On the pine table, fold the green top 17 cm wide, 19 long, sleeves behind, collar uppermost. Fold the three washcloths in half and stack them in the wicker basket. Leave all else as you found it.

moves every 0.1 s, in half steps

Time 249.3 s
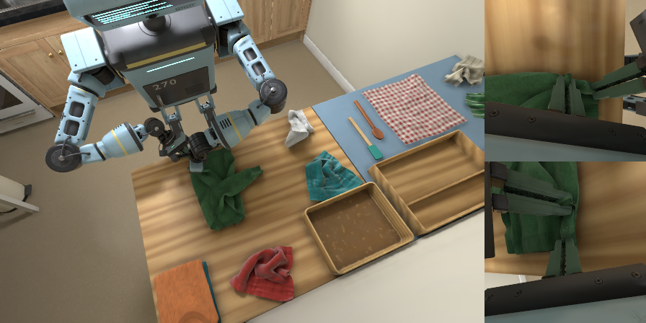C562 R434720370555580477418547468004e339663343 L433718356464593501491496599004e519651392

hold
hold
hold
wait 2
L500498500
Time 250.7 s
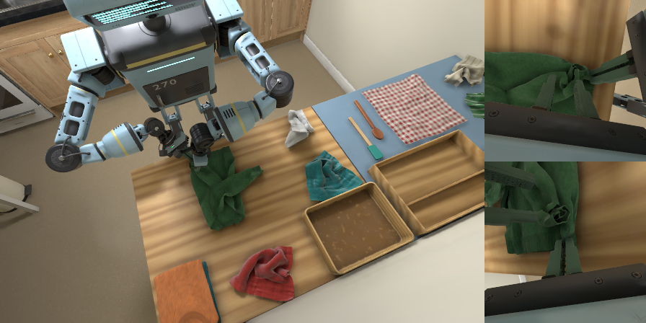C562 R434720370555580477418547468004e339663343 L440709356470595496476496597034e524644394

L539478500502476490500e517466507
L539478500500476489500
L539478500501476487500
L542478497502478490504
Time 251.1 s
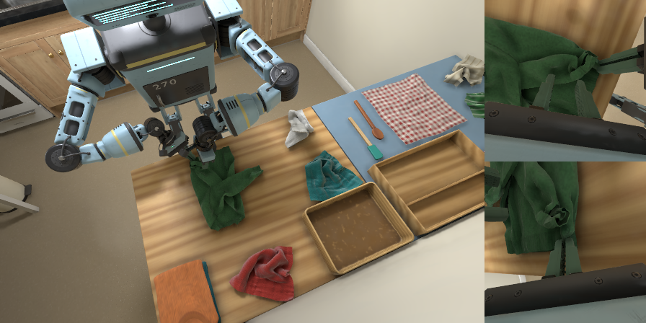C562 R434720370555580477418547468004e339662343 L449704356479597492459498591038e527638395

L555488498502484494500
L570496498501488496500
L576498498499490497500
L574498497498490499503
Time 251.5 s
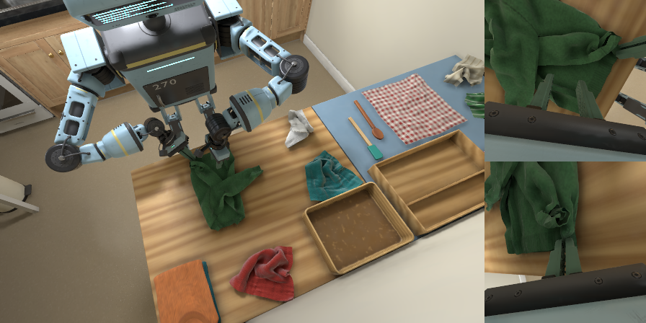C562 R434720370555580477418547468004e339662343 L463703356482598491450499587041e535636402

L572500497498490499500e542492540
L572500497499490497500e536490538
L574500497499490497500e536492540
L576498498501490498504
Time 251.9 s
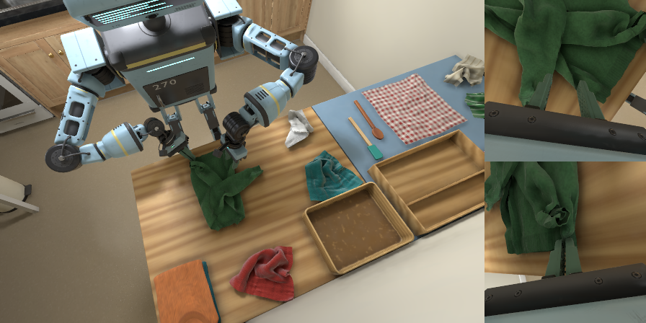C562 R434720370555580477418547468004e339663342 L479703355484598488444500583045e544634410

L575500500501490498500
L574498497499488497500
L574498497498488499500
L574498497498490499503
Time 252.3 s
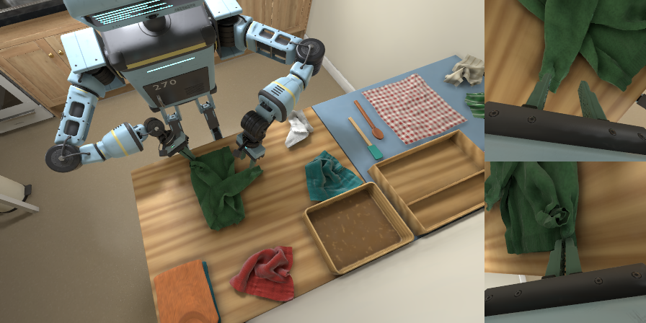C562 R434720370555580477418547468004e339663342 L495702354485598486437502578048e550634420

L574500497499490497500e520492536
L565500498501492498500
L538498498
L511500500500498500500
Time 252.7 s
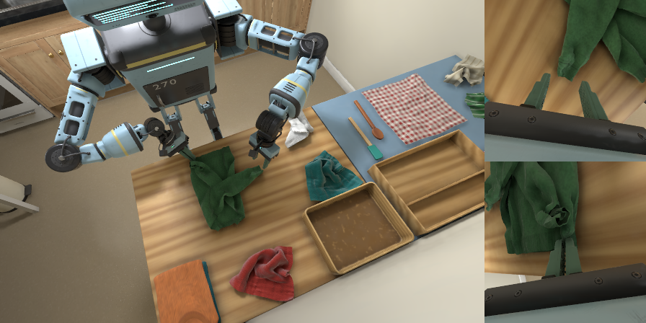C562 R434720370555580477418547468004e339662343 L506702354487598486434502575048e554633426

L500500500
hold
R500500500500500500510
hold
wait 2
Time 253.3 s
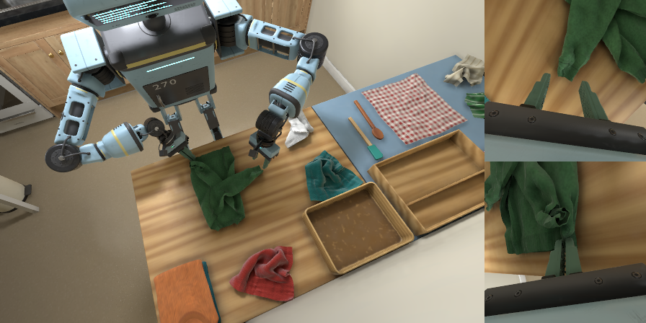C562 R434720370555580477418547468004e339662343 L506702354487598485433502575048e554633426

hold
hold
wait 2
R501496503
R510488508504496506500
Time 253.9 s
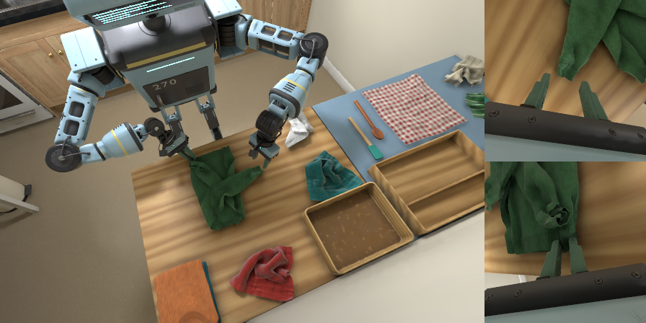C562 R434720371555580477418547468014e339662343 L506702354487598485433502575048e554633426

R521478513507494514504
R533472513511492526500e582456466
R540472514511492532508e601448467
R544474513507494531500e606456478
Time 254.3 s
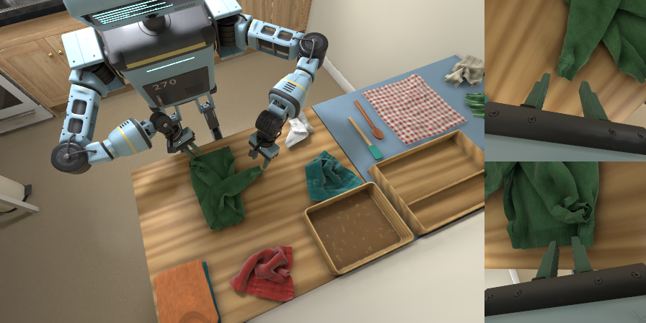C562 R440715373542589485413535466022e354655337 L506702354487598485433502575048e554633426

R544480513502496527504e601468491
R544482513500496526500e596472497
R545482511501498524504e591474504
R543484511501498524500
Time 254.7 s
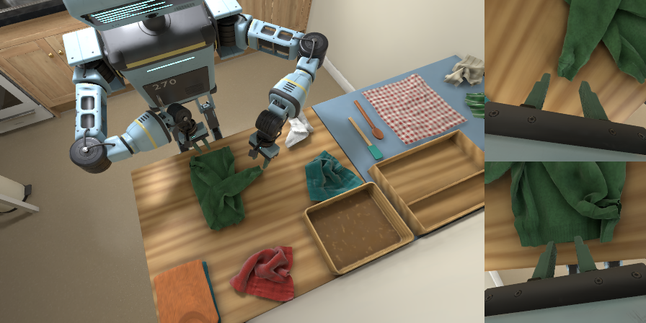C562 R449711376524596487409518464030e375648336 L506702354487598485433502575048e554633426

R545484511499498525505
R546490514493500527500
R551496514491500529504
R552500514489500528500
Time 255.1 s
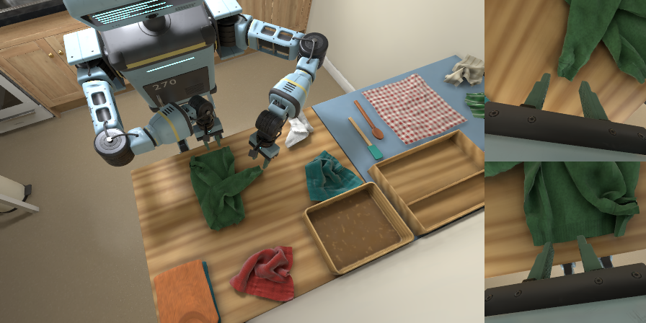C562 R458709379507599485407501463039e396645341 L506702354487598485433502575048e554634426

R552500514489500528505
R551500514488500530500
R544498513488500525500
R525500508
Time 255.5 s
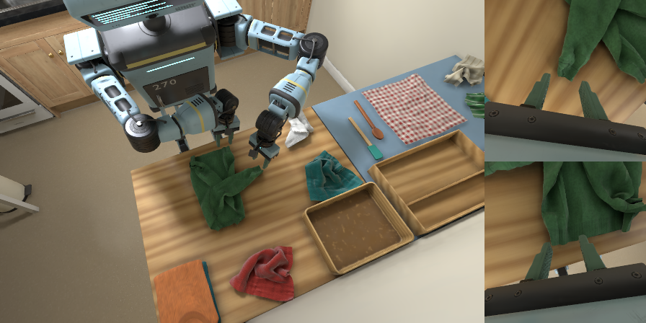C562 R470708382484596476410476464044e415644353 L506702354487598485433502575048e554634426

R506500500499500504500
hold
R500500500
R501506503501500496497e499496497 L499508502503502497507
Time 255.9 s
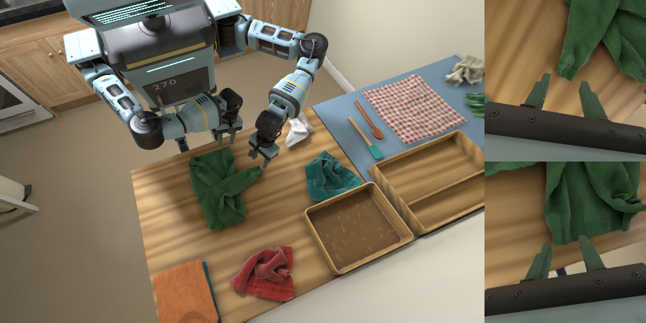C562 R471708382482595475410474465044e416643354 L506702354487598485433502575048e554634426

R503520503503500493500 L499528504510508491500
R502532501505500487497 L494548504515512484509
R501536503506500485500 L494558504518514481500
R501534503506500485500 L496556505517514483500
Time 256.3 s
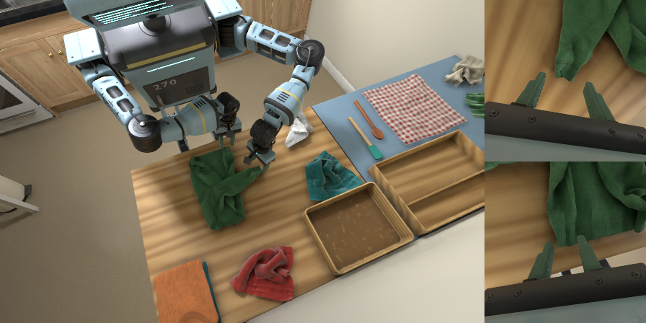C562 R471714383490597478408482464038e414646353 L505711355496600496439501580062e550636419

R501532503 L499548504
R500528500 L499538502e491512490
R500526500 L501536503e494510493
R498522499 L500532500
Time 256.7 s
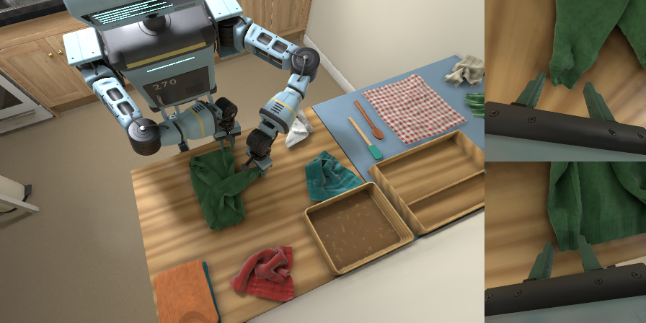C562 R472720383493598480408486464038e412650352 L505719355500600500442500582062e547639415

hold
R500502500498500499490 L500504500500500500483
R499502502
R497502501500500500487 L499500502500500500472
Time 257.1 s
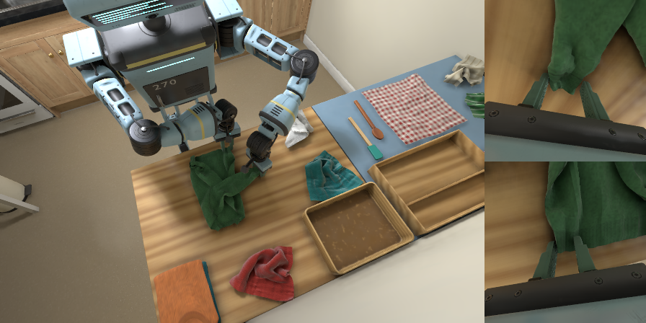C562 R471722383494597479408486464028e412651353 L505722355500600500442500582045e546641414

R498502499 L500500500
R498502499500500500492 L500500500500500500490
R498502499 L500500500500500500490
R498502499 L500500500500500500493
